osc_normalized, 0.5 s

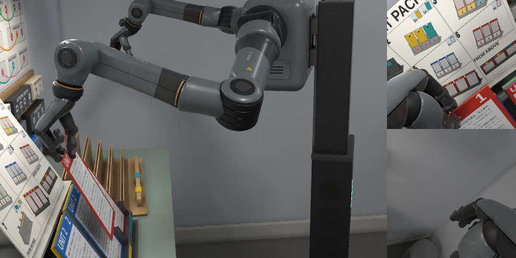R 723 -394 357, 0 0 -100, 91 -42 0, 96, tips 17 -13 122, 29 106 123, 6 107 125, -18 107 121. L 435 555 305, -28 -12 -95, -89 -34 31, 0, tips 16 -41 123, 24 -54 125, 6 -54 124, -14 -42 56. Base. Camera -176 1572 689, 29 -92 -28, -96 -29 -4

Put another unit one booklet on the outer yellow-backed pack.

[0.000, 0.000, 0.000, 0.000, 0.000, 0.000, -1.00, 0.000, 0.000, 0.000, 0.000, 0.000, 0.000, 0.000, 0.000, 0.000, 0.000, 0.000, 0.000, -0.195, 0.663, -0.068, -0.033, 0.074, -0.034, 1.00, 0.000, 0.000, 0.000, 0.000, 0.000, 0.000, 0.000, 0.000, 0.000, 0.000, 0.000, 0.000, 0.000, 0.000, 0.000]
